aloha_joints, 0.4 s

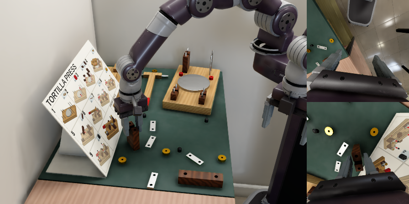R joints 25 54 24 60 0 42 85, 512 -404 930, 0 0 -100, 94 -34 0, 35. L joints -31 12 30 106 0 32 31, 350 14 1056, 0 0 -100, 0 100 0, 94. Torso joints 819. Base. Camera 1078 224 1602, -60 -57 -56, -68 73 -1
[-0.541, 0.208, 0.525, 1.856, 0.001, 0.552, 0.540, 1.00, 0.444, 0.950, 0.418, 1.041, -0.001, 0.734, 1.475, 0.37, 0.819, 0.000, 0.000, 0.000]

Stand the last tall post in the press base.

[-0.541, 0.208, 0.525, 1.855, 0.001, 0.552, 0.540, 1.00, 0.445, 0.942, 0.416, 1.044, 0.000, 0.741, 1.473, 0.00, 0.819, 0.000, 0.000, 0.001]
